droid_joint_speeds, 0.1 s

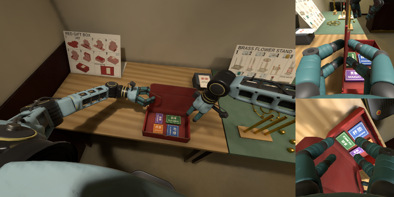R joints 93 32 -110 100 90 -66 -86, 462 -84 956, 3 8 -100, -89 45 1, 35, tips 19 -26 131, 19 26 131, -19 26 131, -19 -25 131. L joints 29 47 -54 73 152 -58 -24, 496 133 934, 20 -97 -14, -98 -20 -2, 2, tips 18 11 128, 19 -7 127, -19 -8 127, -19 8 128. Torso joints 783. Base. Head 20 54. Camera 123 26 1472, 54 20 -81, 34 -94 0

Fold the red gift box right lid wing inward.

[0.07, 0.19, 0.14, -0.02, 0.17, -0.14, -1.00, 0.68, 0.000, 0.000, 0.000, 0.000, 0.000, 0.000, 0.000, 0.000, 0.000, 0.000, 0.000, 0.000, 0.00, 0.00, 0.00, 0.00, 0.00, 0.00, 0.00, 1.00, 0.000, 0.000, 0.000, 0.000, 0.000, 0.000, 0.000, 0.000, 0.000, 0.000, 0.000, 0.000, 0.000, 0.000, 0.000, 0.00, 0.00, 0.00]
